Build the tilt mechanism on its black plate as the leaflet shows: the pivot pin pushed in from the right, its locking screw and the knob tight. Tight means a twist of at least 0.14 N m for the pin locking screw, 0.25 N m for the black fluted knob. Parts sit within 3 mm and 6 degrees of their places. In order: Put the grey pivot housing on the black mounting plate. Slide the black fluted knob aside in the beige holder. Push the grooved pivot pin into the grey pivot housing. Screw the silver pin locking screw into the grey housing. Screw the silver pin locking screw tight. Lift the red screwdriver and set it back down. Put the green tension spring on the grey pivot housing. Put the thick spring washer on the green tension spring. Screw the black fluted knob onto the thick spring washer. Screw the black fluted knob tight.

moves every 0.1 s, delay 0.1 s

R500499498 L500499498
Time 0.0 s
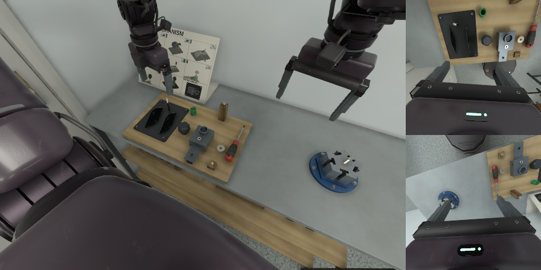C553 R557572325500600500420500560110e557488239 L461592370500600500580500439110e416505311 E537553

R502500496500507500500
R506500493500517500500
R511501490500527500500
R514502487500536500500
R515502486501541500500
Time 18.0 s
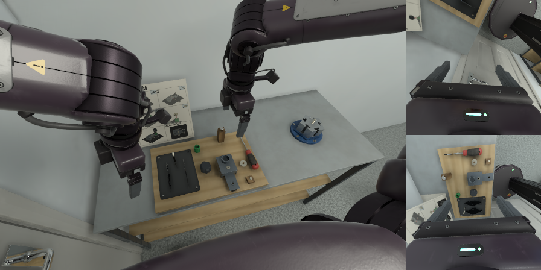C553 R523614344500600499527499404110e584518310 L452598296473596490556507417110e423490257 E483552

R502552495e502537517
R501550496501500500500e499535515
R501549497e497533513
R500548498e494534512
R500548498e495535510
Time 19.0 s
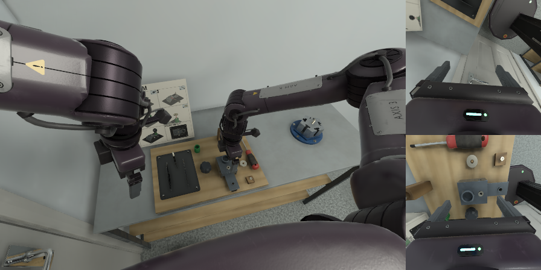C553 R524664343500600500526500404110e581552321 L452598296473596490556507417110e423490257 E483552

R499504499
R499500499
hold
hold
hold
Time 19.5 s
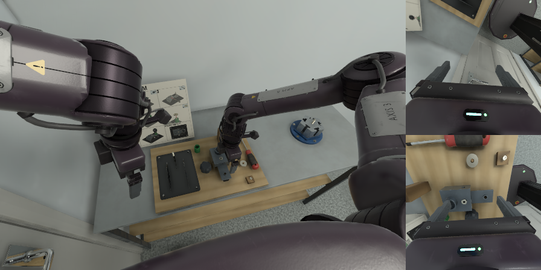C553 R524665343500600500527500404110e580552321 L452598296473596490556507417110e423490257 E483552

hold
R499499498
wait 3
R492501510500501500500
R484503522
R480504530
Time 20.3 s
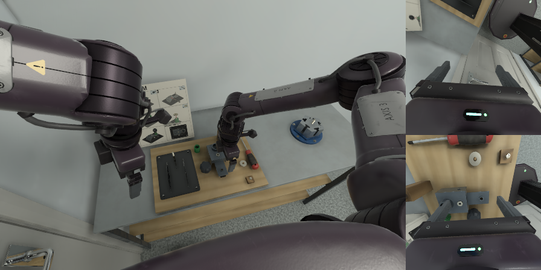C553 R520666348500600500526500403110e576554323 L452598296473596490556507417110e423490257 E483552

R479506531500501500500
R484512523
R491517512
R497519504
R500517500
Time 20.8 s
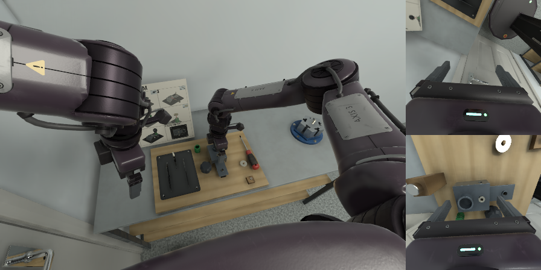C553 R514674358500600499525499403110e564560325 L452599295473596490556507417110e424490257 E483552

R500510499
R500503499
hold
R500499499500500500460
R500499499500500500460
R500499498500500500460
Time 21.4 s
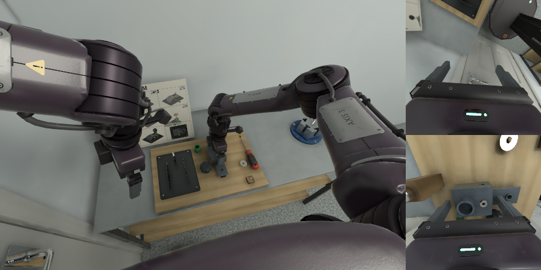C553 R514677359500600500525500403110e563562325 L452598296473596490556507417110e423490257 E483552

hold
R500499499501500500460
R499499499501500500460
R500499499500500500490e495498501
R500499499500500500490
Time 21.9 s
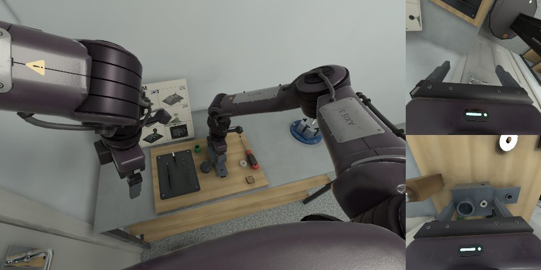C553 R514677358500600500525500403085e563561325 L452599296473596490556507417110e423490257 E483552

R500499499500500500490
hold
hold
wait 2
R499482499
R499464498
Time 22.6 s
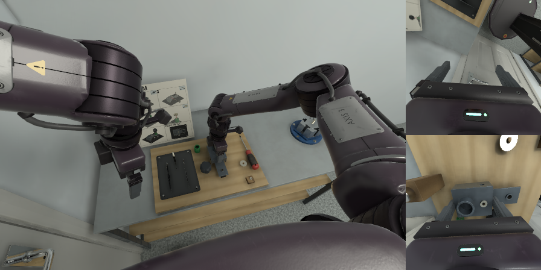C553 R514675358500600500525500403085e564560325 L452599296473596489556506417110e423490257 E483552

R497450498501497500500
R496446495500491499500
R490454493500480499500e497472500
R485467490500470499500e488476501
R482482487501462498500e482484502
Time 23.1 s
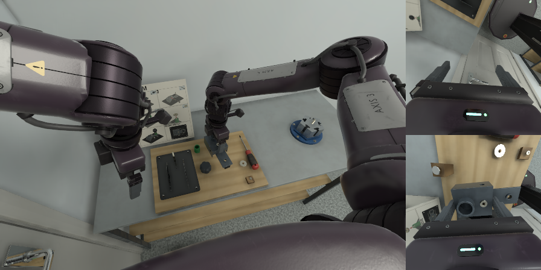C553 R510652356501600501551500414085e566545325 L452599296473596490556507417110e423490257 E483552

R480491486501458498500e481488502
R480496486501458499500e479491502
R479497486502458500500e480490501
R480498485502457500500
R480497485502457499500
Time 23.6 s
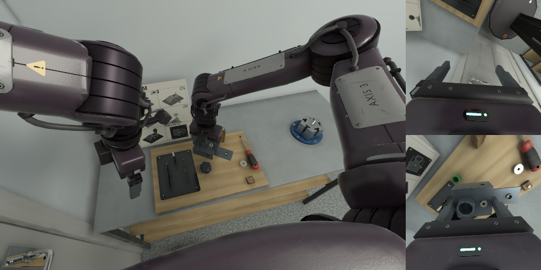C553 R499650349500600504598500479085e558539325 L452599295473596489556506417110e423490257 E483552

R479497486502458500500e485497500
R479497486502458500500e487502501
R479498485501457500500e486498500
R479498485501457501500e484494499
R480497485502457501500e487498499
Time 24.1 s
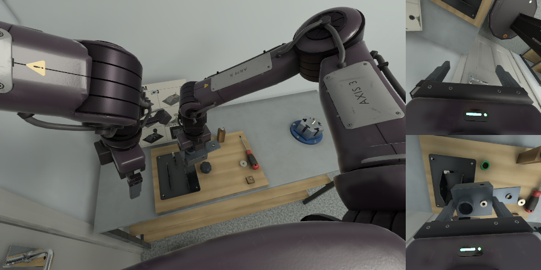C553 R488650341495600506582501557085e550537325 L452599296473596489556506417110e424490257 E483552

R480497485502457501500e490502500
R479498484501457501500e485498499
R479498485501458502500e481493497
R480500485501459502500e486502499
R482503486501461502500e487507500
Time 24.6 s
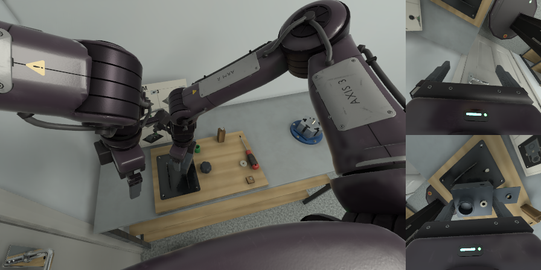C553 R477650334489599501515500599085e544536324 L452599296473596490556506417110e424490257 E483552

R485507488500467501500e483506499
R489511491500476501500e487511500
R495515494500487501500e494518502
R499515498e496518502
R501509499e497511501
